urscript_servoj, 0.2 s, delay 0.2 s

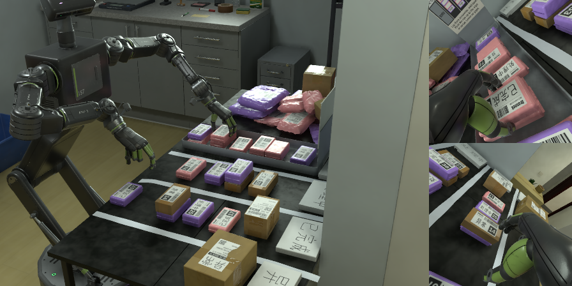R joints 89 53 -103 133 38 -75 89, 432 -163 183, 7 1 -100, 100 1 7, 84, tips 15 -3 125, 23 97 126, 6 96 125, -10 40 66, -21 39 59. L joints 57 78 -87 101 39 -30 53, 472 413 60, 7 1 -100, -100 0 -7, 64, tips 15 -7 125, 24 -86 126, 6 -86 125, -10 -40 63, -21 -39 57. Torso joints 415. Base. Camera 1411 -1485 1073, -41 79 -45, 89 45 -2
servoj([1.5574, 0.9294, -1.8057, 2.3129, 0.6713, -1.3146, 1.5505]) # right
rq_move(31) # right
set_thumb([0.015, -0.003, 0.125]) # right
set_index([0.023, 0.097, 0.126]) # right
set_middle([0.006, 0.096, 0.125]) # right
set_ring([-0.010, 0.040, 0.066]) # right
set_little([-0.021, 0.039, 0.059]) # right
servoj([0.9882, 1.3569, -1.5141, 1.7696, 0.6866, -0.5249, 0.9307]) # left
rq_move(84) # left
set_thumb([0.015, -0.007, 0.125]) # left
set_index([0.024, -0.086, 0.126]) # left
set_middle([0.006, -0.086, 0.125]) # left
set_ring([-0.010, -0.040, 0.063]) # left
set_little([-0.021, -0.039, 0.057]) # left
set_torso([0.415])
set_base([0.000, 0.000, 0.0000])

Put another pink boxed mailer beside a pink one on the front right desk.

servoj([1.5574, 0.9303, -1.8058, 2.3142, 0.6706, -1.3153, 1.5510]) # right
rq_move(32) # right
set_thumb([0.015, -0.003, 0.124]) # right
set_index([0.023, 0.097, 0.125]) # right
set_ring([-0.010, 0.041, 0.066]) # right
servoj([1.0393, 1.3983, -1.4918, 1.8288, 0.7743, -0.5832, 0.8603]) # left
rq_move(123) # left
set_thumb([0.017, -0.042, 0.119]) # left
set_index([0.023, -0.068, 0.123]) # left
set_middle([0.006, -0.068, 0.121]) # left
set_ring([-0.009, -0.040, 0.058]) # left
set_little([-0.020, -0.039, 0.053]) # left
set_base([0.000, 0.000, 0.0001])
